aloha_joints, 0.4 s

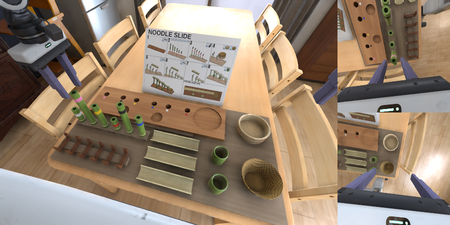R joints 128 56 -103 104 115 -103 48, 409 -285 1073, 0 0 -100, 0 -100 0, 128. L joints 127 73 -124 101 100 -89 -65, 422 422 936, 0 0 -100, -100 1 0, 50. Torso joints 317. Base. Head 14 52. Camera 143 18 1279, 60 15 -79, 24 -97 0
[2.208, 1.270, -2.172, 1.768, 1.749, -1.552, -1.142, 0.39, 2.241, 0.982, -1.806, 1.810, 2.007, -1.801, 0.836, 1.00, 0.317, 0.000, 0.000, 0.000, 0.246, 0.907]

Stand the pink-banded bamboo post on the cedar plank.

[2.076, 1.291, -2.136, 1.792, 1.682, -1.465, -1.124, 0.39, 2.242, 0.981, -1.805, 1.810, 2.007, -1.802, 0.836, 1.00, 0.317, 0.000, 0.000, 0.000, 0.247, 0.905]
